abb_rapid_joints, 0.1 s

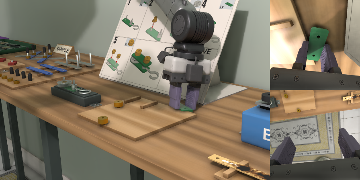R joints 41 16 -61 99 -123 84 -28, 446 36 306, -5 40 -92, 100 5 -3, 94. L joints 8 35 -35 72 49 -60 -11, 376 336 18, 0 -18 -98, 39 91 -17, 29. Torso joints 635. Camera 940 -272 291, -74 61 -28, 65 76 -4
T_ROB_R: MoveAbsJ [41.4,16.3,-61.2,98.6,-122.9,83.7,-27.5], vmax, fine, tool0;
T_ROB_R: g_MoveTo 94.0;
T_ROB_L: MoveAbsJ [7.6,34.9,-35.3,71.7,49.2,-59.6,-10.8], vmax, fine, tool0;
T_ROB_L: g_MoveTo 29.5;
Set_torso [635.1];

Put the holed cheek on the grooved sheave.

T_ROB_L: MoveAbsJ [6.4,36.6,-34.7,75.9,49.0,-61.3,-8.0], vmax, fine, tool0;
T_ROB_L: g_MoveTo 0.3;
